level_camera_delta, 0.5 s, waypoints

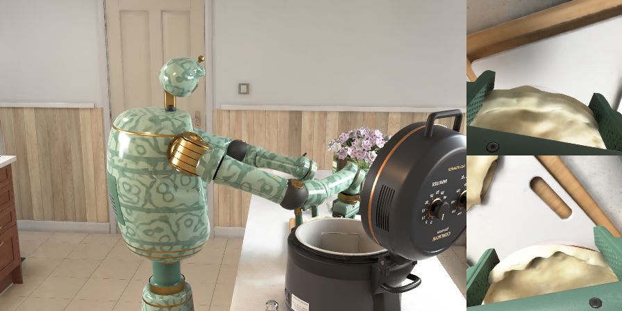R 372 672 1680, -9 99 5, -60 -1 -80, 102. L 266 675 1761, 8 99 -7, 59 0 81, 102. Base. Camera 792, 0 23 97, 100 0 0

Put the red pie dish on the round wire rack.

R442340600502547501498 L491336621498548498498 B500500500
